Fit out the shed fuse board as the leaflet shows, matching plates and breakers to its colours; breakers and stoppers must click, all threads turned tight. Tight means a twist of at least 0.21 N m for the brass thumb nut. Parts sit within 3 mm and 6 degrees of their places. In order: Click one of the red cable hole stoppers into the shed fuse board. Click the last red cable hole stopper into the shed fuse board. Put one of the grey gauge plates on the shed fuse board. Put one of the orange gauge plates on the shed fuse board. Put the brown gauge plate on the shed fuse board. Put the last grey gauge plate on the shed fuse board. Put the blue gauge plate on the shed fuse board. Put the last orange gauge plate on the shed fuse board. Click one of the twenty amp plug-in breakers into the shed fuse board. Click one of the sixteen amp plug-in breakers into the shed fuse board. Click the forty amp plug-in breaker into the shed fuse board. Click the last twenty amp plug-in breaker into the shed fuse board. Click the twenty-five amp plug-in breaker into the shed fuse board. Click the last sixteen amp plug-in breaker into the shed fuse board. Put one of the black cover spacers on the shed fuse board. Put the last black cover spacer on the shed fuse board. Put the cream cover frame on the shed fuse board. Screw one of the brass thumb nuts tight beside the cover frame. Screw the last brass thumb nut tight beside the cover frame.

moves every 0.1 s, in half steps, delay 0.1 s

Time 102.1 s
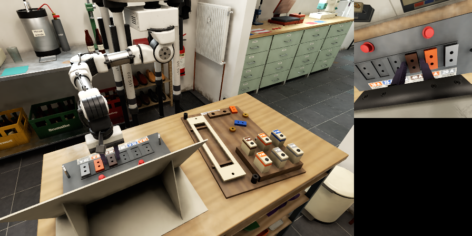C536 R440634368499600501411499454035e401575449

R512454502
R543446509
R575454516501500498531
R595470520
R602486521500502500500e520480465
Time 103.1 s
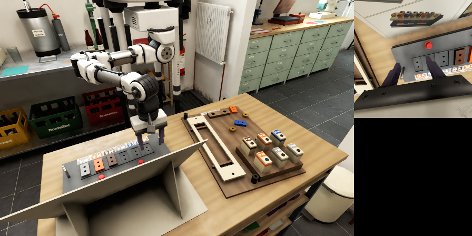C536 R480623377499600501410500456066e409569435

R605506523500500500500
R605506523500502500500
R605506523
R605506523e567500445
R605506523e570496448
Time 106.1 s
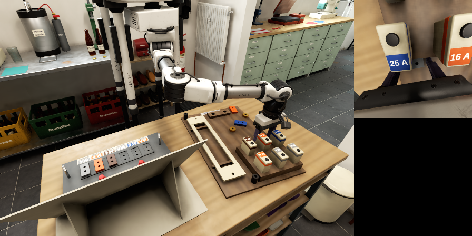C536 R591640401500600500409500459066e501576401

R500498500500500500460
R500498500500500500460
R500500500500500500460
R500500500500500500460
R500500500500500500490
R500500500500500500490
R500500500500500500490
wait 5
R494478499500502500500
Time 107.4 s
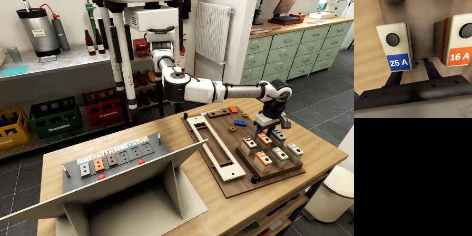C536 R591640401500600500409500459053e501576401

R483456498500506500500
R454446497499514502500e457466491
R427448493501522503500
R406458490501528503500
R399472490501530503500e405484496
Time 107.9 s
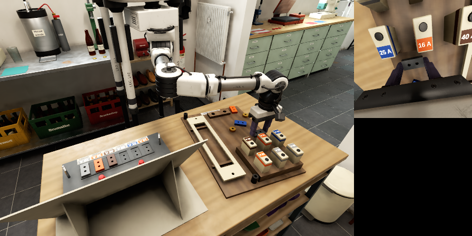C536 R582630400500600500405500468053e492571399

R396480491501530503500e400482502
R395484490500532504500e401488507
R393488489500532504500e400494514
R395488486501532503500e404486520
R395488486501532503500
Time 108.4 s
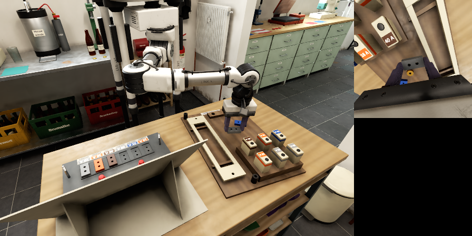C536 R554624398498600500400498497053e465567400

R396486484500532504500
R396488484500532504500
R397488482500532504500e411488541
R397488480499532502500e414486548
R396488480499532502500
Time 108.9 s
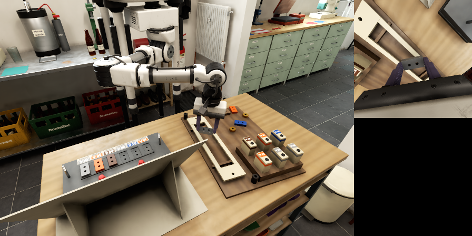C536 R526621393495600501404495527053e439565409

R397488478498530504500
R398486476498530504500
R398486476498532504500e436486557
R398488474498532504500e444484556
R399488472498532504500e452488554
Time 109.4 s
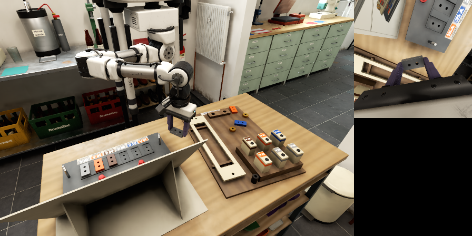C536 R498617387494600501416494554053e419563424

R398488471498532504500e457494552
R399488470498532504500e460494551
R399492470498532504500e467494546
R400502471498530504500e472500542
R403516470498530504500e477504535
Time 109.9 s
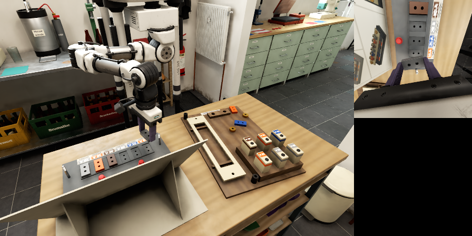C536 R470614380491600501436493576053e407561438

R416542474498526504500
R434562479496520503500
R462564487497512501500
R482552495499506502500
R496530500
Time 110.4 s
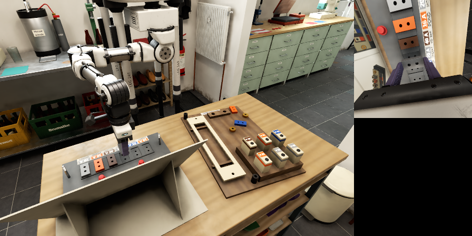C536 R450626373490599502454494588053e403567445

R500510500
hold
hold
R500508500498500499500
R500514500
R500514500
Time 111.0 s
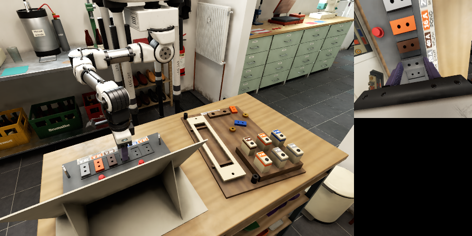C536 R450630373489599501454494589053e402569445

R501510498
R505506498
R508502497500500496500e500500500
R505504498499500488500e496508507
R501504498498500483500
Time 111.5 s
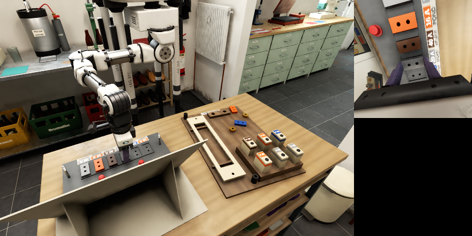C536 R451633373491600501454495589053e402571445

R498506499498500486500
R498506499499500493500
hold
hold
R500500500500500500510
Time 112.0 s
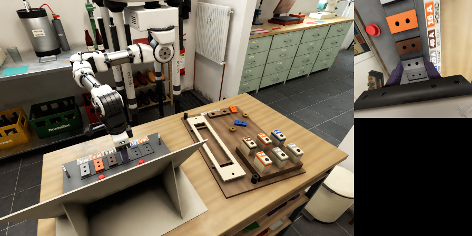C536 R450634373500600500454500589053e401574448

R500500500500500500508
hold
hold
hold
hold
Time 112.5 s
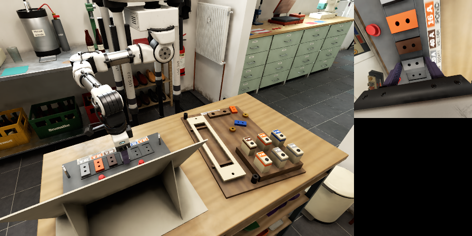C536 R450634373500600500454500589061e401574449

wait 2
R502478501
R511456506500498500500
R538448518500492500500
R566454530500488500505e507472486
R584470537500484500500e514476478
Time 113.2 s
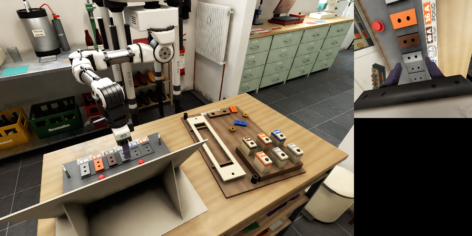C536 R454626375500600500452500587061e401571448

R591486541500482500500e518490469
R595498543500482500500e520500465
R596500541501482498500e526494459
R595508543503482499500
R593506542500482500500
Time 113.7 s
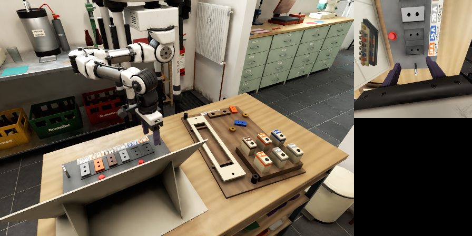C536 R478622386500600500438500579066e406567440

R594506540500482500500
R596506541501482498500e547500444
R595506543501484498500e552498444
R595506543500484500500e557500442
R595506543500482500500e567500440
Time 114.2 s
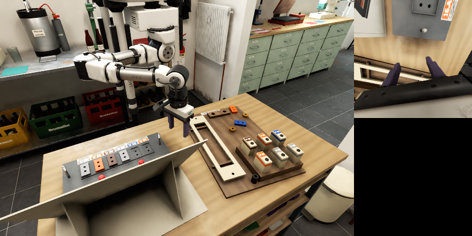C536 R506624398500600500425500567066e422567421

R595506543500482500500e573502441
R593506542501482498500e578502446
R593506542501482498500e585500449
R595506543500482500500
R595506543500482500500
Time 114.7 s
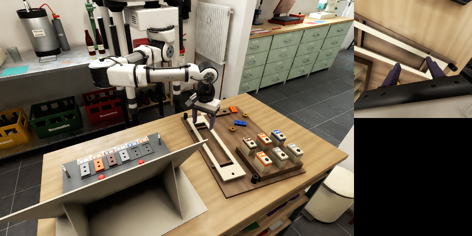C536 R529626408500600500416500554066e439567409

R595506543501482498500
R593506542501482498500e599504470
R593508542500482500500e607500477
R593510542498482499500e608504484
R593516542499484497500e604510491
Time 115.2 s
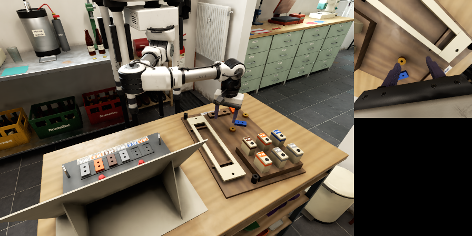C536 R555627420499600500408499539066e467568400

R588522539501484498500e596510498
R564530529500488500500
R540530519500492500500
R519518507
hold
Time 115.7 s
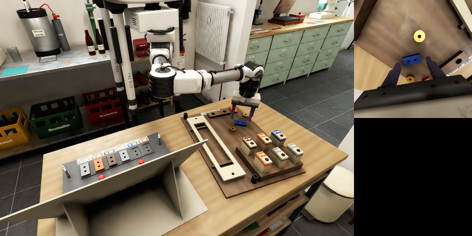C536 R574634428499600500404499528066e489571399

hold
hold
hold
R500512500
R500524500
R500528500
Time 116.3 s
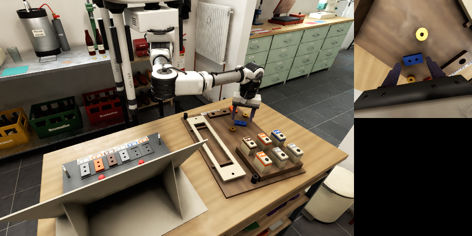C536 R575636429500600500404500527066e490573399

R500522500
R500512500
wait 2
R500500500500500500460
R500500500500500500460
R500500500500500500460
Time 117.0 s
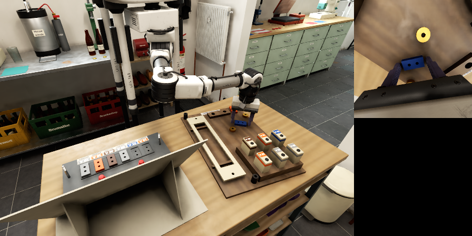C536 R575640429500600500404500527066e490575399

hold
R500500500500500500460
R500500500500500500490
R500500500500500500490
R500500500500500500490
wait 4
R491480495
R476458490500504500500
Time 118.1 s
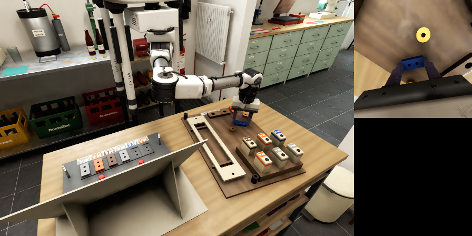C536 R575640429500600500404500527053e490575399

R448452478500510500500
R423456467499516502500e419468500
R410466460501518503500e401474505
R404474459501520503500e399478513
R402480458500520504500
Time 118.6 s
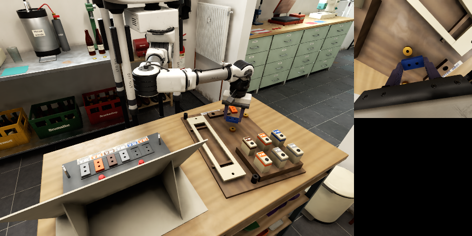C536 R560630422499600500407499537053e473569399

R403482456500520504500
R403482456500520504500
R402484458500520504500e402488537
R402482458498520504500e405486543
R402482458499520502500e409488549
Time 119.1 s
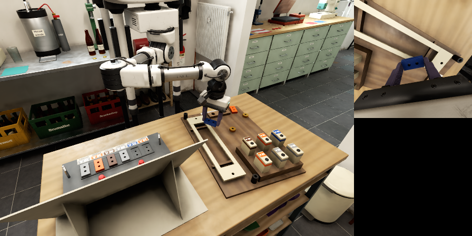C536 R533625411496600500416497554053e445566406

R402484458501520503500e419488552
R403484456500520504500
R403482456498520504500
R402482458498518504500
R402484458498518504500e444490556
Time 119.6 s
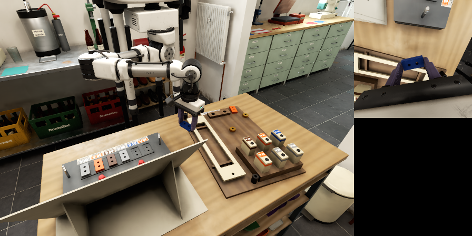C536 R507620399494600500428496569053e423564421

R403484456498520504500e452488554
R403484456498520504500e457490552
R402488458498520504500e463494549
R402496458498520504500e467498546
R404510459498520504500e473504540
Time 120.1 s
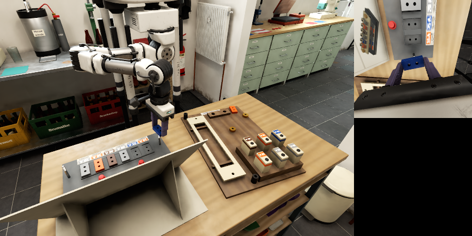C536 R481616388492600500441495581053e409562436

R416536463498518504500e476518533
R433558469498514504500e484526521
R458564481499508502500e489530512
R482552491e495526504
R496530498
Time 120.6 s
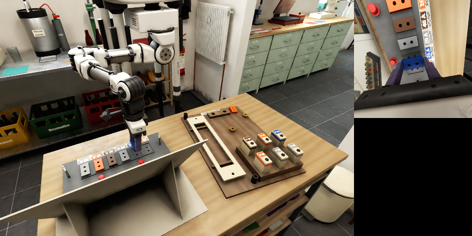C536 R461626379490599501453494588053e404567443

hold
hold
R499500502500502500500
hold
hold
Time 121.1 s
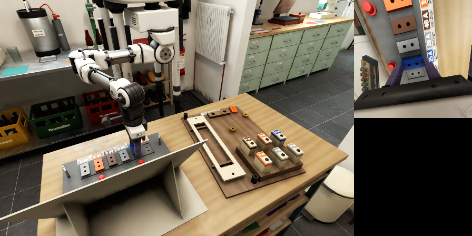C536 R460630379490599501454495589053e403569444

R503508499
R503514499
R500514500
R500510500
R504506497
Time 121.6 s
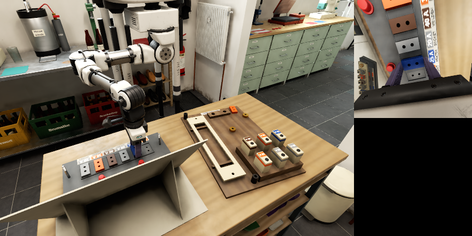C536 R460632379490599501454495589053e404571443

R508502497499500497500
R505502498498500490500
R501504498498500483500
R500506500498500486500
R498506499499500493500
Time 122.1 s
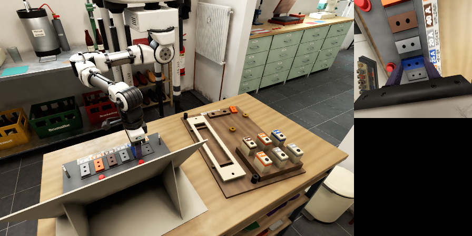C536 R461633378496600500454498589053e402573445

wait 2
R500502500
hold
R500502500500500500510
R500502500500500500508
R500500500
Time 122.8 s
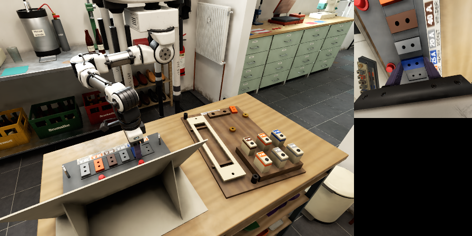C536 R461634378499600500454500589053e402575447

hold
hold
hold
hold
hold
R502476501500498500500
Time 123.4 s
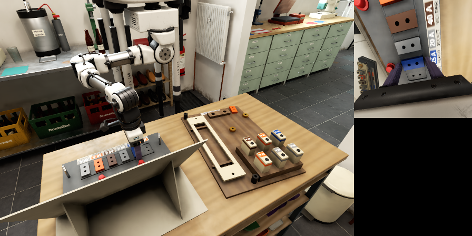C536 R461634378499600500454500589061e402575447

R506452505500494500500
R523442516500484500500
R542444528500472500505e503466495
R551460536500464500500e508468489
R555476538500462500500
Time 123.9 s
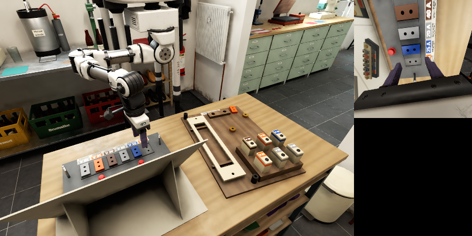C536 R467622383499600499441500581061e402569446

R555488538503462499500
R553494537503462499500
R552500538500464500500
R554502539500464500500
R555502538500462500500e518496473
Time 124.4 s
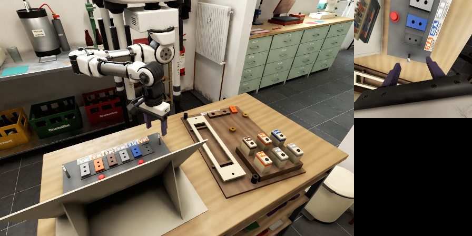C536 R481619393499600500417500556066e405568441

R555504538500462500500
R553504537501464498500
R553504537501464498500
R553504537500462500500
R555504538500462500500e527498465
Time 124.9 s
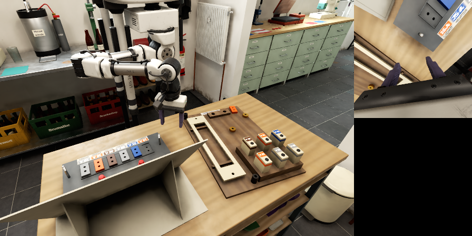C536 R496620403500600500403500523066e410568434

R555504538500462500500e534498461
R555504538500464500500e536498460
R554504539501464498500
R552504538503462499500
R553502537500462500500
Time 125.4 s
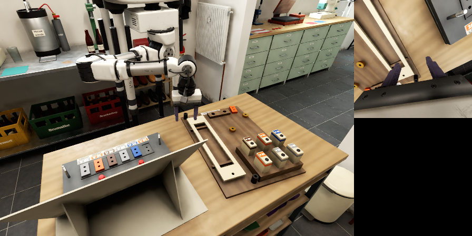C536 R511621414500600500401500488066e420568423

R555504538500464500500
R555504538500464500500
R553504537500462500500
R552504538501462498500e559498465
R554504539501462498500e560498466
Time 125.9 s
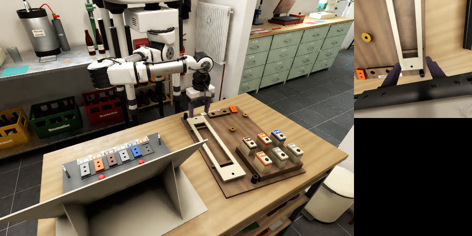C536 R525622424499600500411499454066e435569412

R555504538500464500500e569498466
R555504538500464500500e570498469
R555502538501462498500
R552504538501462498500
R552504538500464500500
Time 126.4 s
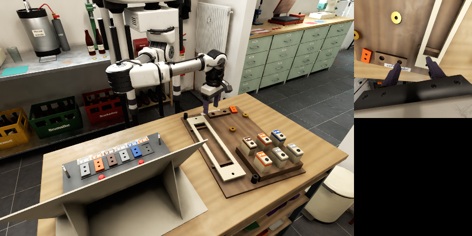C536 R541623435500600500435500424066e457569402

R555504538500464500500
R555504538500462500500
R552504538500462500500
R553504537501464498500e573500495
R555506538501464498500e575502499
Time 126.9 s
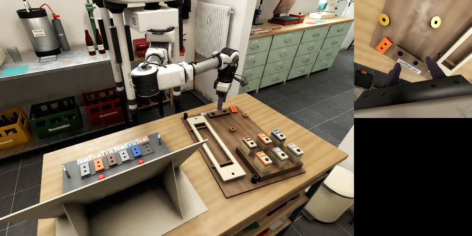C536 R554624444499600500462500407066e475569399

R555510538500462500500e578502502
R554514539500462500500e574506505
R552520538501464498500e571512507
R550526535501466498500e565514509
R538538527500472500500
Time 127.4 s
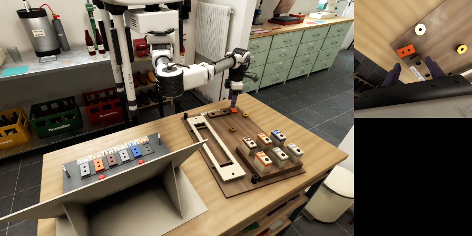C536 R570629455500600500499500400066e499571400

R525542517500482500500
R511526508499492497500
R504508502
R500500500500500500500
hold
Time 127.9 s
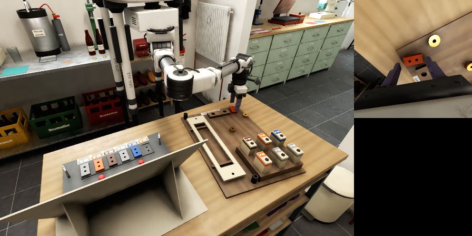C536 R574635458500600500507500400066e503574401

hold
R497512501
R497522501500498500500
R498526499
R500522500
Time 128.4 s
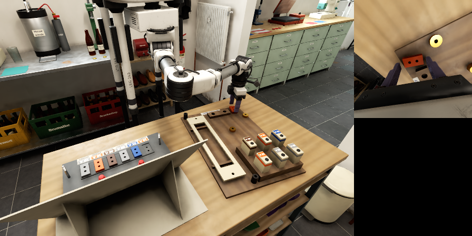C536 R573638458500600500509500400066e503576401

R500512500
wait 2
R500500500500500500460
R500500500500500500460
R500500500500500500460
hold
